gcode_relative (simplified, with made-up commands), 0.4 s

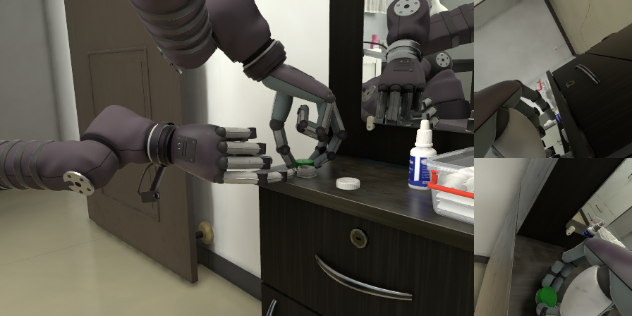R 692 -403 641, 4 -1 -100, 67 -75 4, 22, tips 15 23 139, 23 59 141, 6 62 140, -9 37 58, -23 35 52. L 638 -383 638, 77 -62 -14, 63 78 1, 43, tips 15 -1 139, 15 -83 141, 7 -35 80, -9 -32 70, -22 -32 63. Camera 92 -680 789, 81 54 -21, 55 -84 -4

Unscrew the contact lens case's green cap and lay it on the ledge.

T1 G91 G1 X0.0 Y0.0 Z0.0 A0.0 B0.0 C0.0 S20.5
T1 M100 (thumb) -0.4 -15.9 3.7
T1 M100 (index) 1.2 8.2 2.2
T1 M100 (middle) 0.1 9.1 3.1
